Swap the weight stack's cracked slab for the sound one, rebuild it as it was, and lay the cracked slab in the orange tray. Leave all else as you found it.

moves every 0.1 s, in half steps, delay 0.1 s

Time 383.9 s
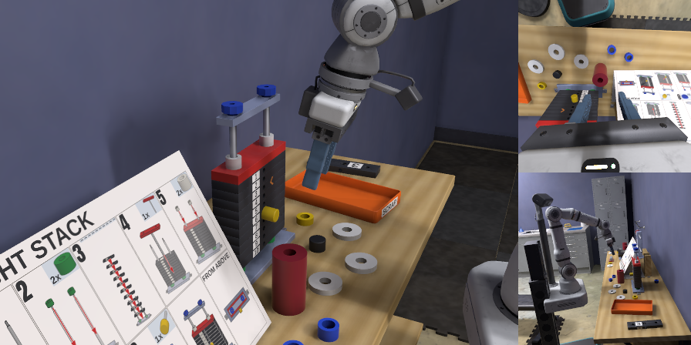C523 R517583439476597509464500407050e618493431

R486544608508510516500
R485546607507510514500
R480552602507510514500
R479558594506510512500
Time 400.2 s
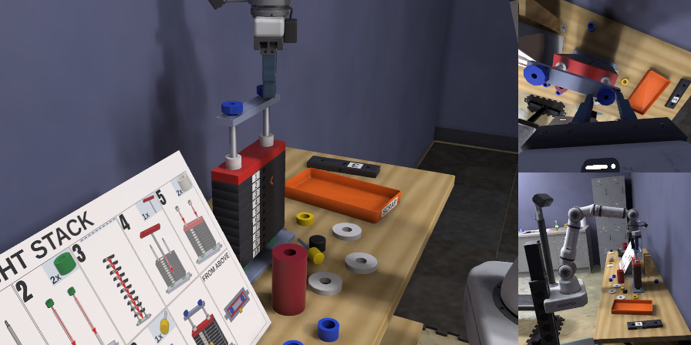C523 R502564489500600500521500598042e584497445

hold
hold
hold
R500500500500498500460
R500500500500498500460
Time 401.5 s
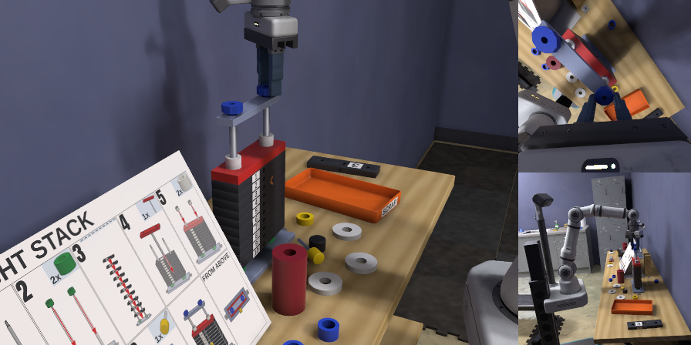C523 R502564491500600501439499579031e583497445

R502500486497376499500
R503500483496376497500
R504500482498376496500
R508500480498376496500
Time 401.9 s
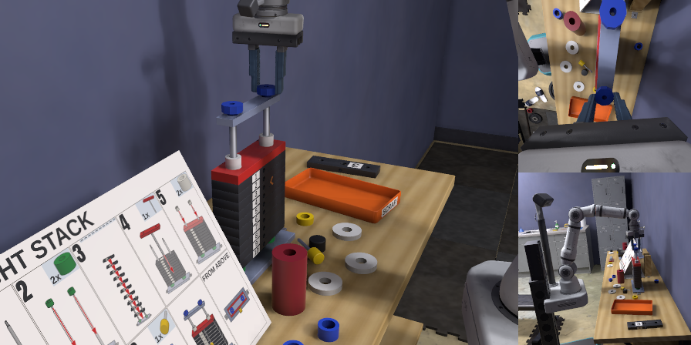C523 R501564492499600501402499518031e583497446

R510500479497376495500
R512500480497376495500
R515500481496376493500
R518500482496378493500
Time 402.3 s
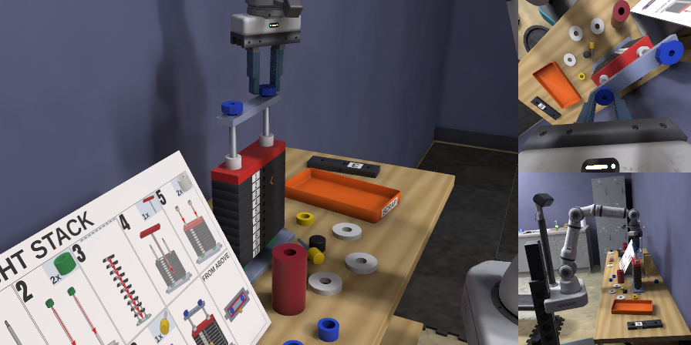C523 R499564491497600502428499431031e584497445

R519500484498378492500
R522500486498378492500
R523500488500376491500
R522498491500378491500
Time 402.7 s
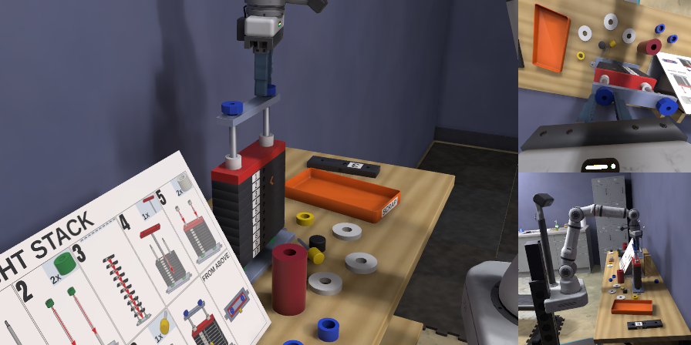C523 R499564490497600500492500400031e584497445

R523498493501378493500
R522498495502378495500
R521498498504378494500
R521498501504378494500
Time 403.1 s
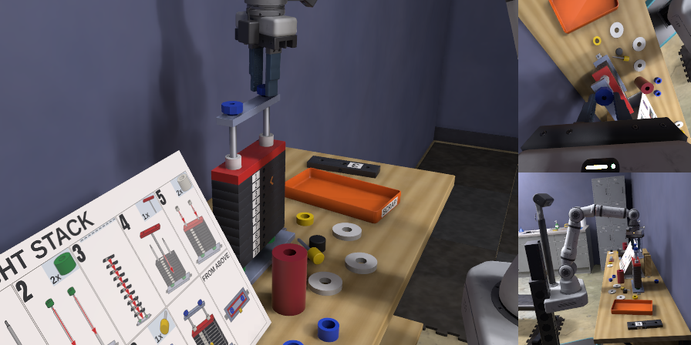C523 R500564489498600499576501435031e583497445

R519498502504378495500
R517498503503378496500
R515498503503378496500
R513498504503378496500
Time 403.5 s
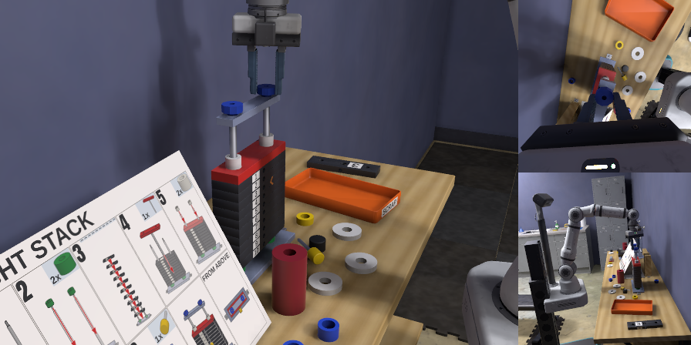C523 R501564489499600499599502512031e584497445

R511498503503380496500
R508498503503388496500
R505498502504426498500
hold
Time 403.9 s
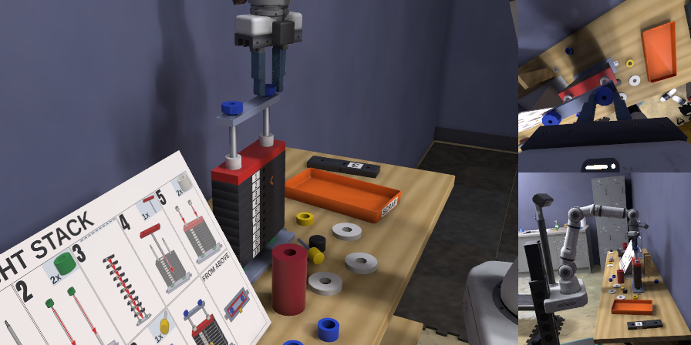C523 R502564489499600499567501574031e584497445

hold
hold
R503498501501500497511
R503498501501502497500
R503498501502504499500
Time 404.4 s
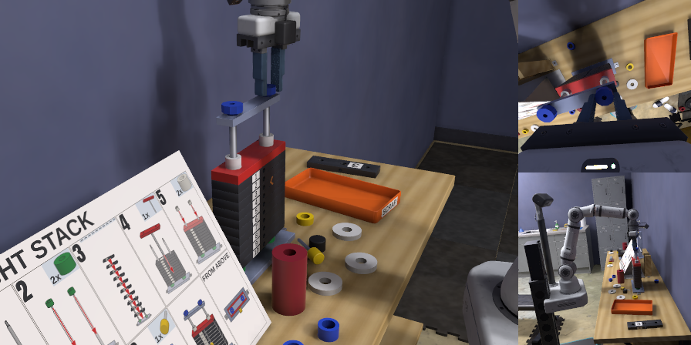C523 R502564489499600499565501576031e584497445

R503498501502514499500
R502500499502550499500
R500500500500588500500
R500500500500612500500
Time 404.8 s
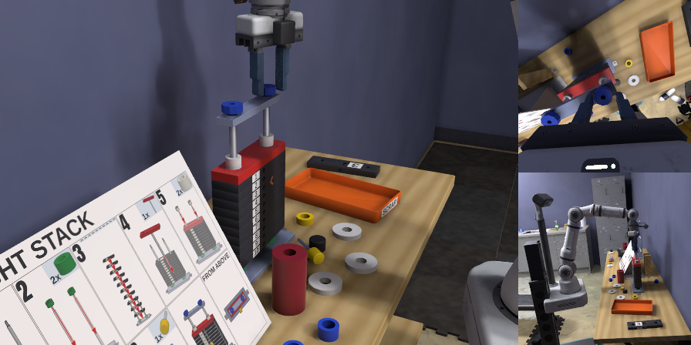C523 R502564489500600500586500551042e584497445

R500500500500620500500
R500500500500622500500
R500500500500622500500
R503500501500620500500
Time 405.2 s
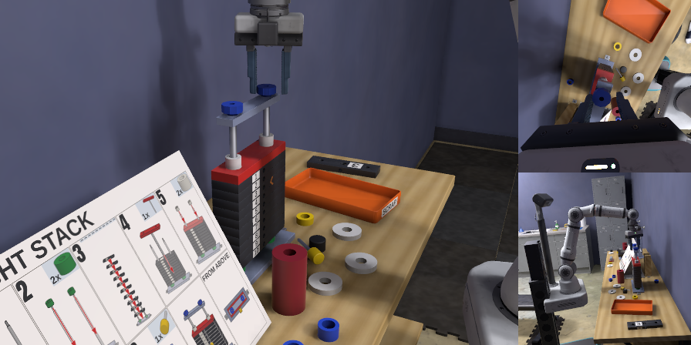C523 R502564489500600500596500471043e584497445

R503500501500620500500
R503500501500622500500
R504498500500622500500
R504498500500622500500
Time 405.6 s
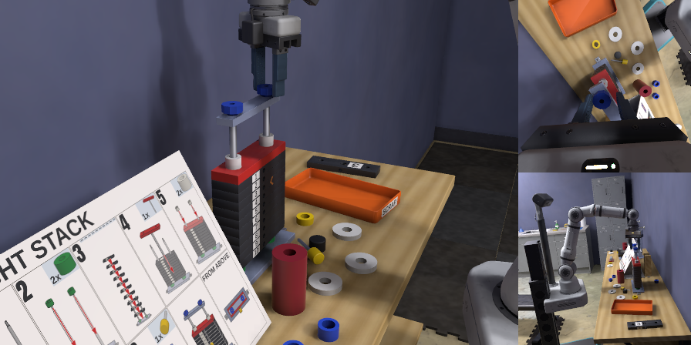C523 R502564489500600500552500415043e583497445

R502500499500622500500
R500500500500622500500
R500500500501620502500
R500500500501620502500
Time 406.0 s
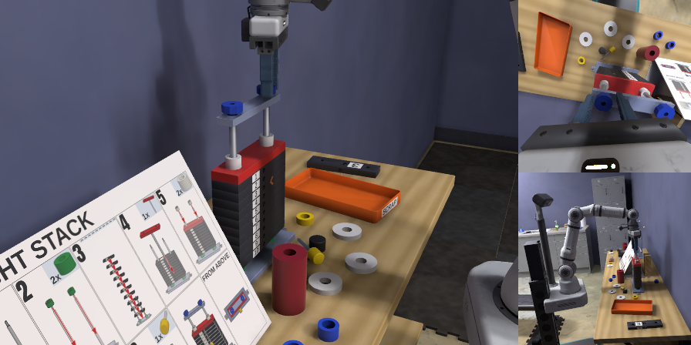C523 R502564489500600500462500407042e584497445

R502498499501620502500
R500500500498622501500
R500500500498622501500
R500500500500622500500
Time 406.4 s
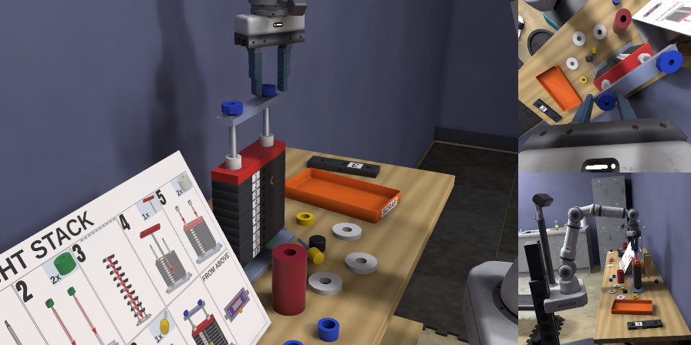C523 R502564489500600500406500466043e584497445

R500500500500620500500
R501500502500620500500
R504500503501622502500
R503498501500622500500
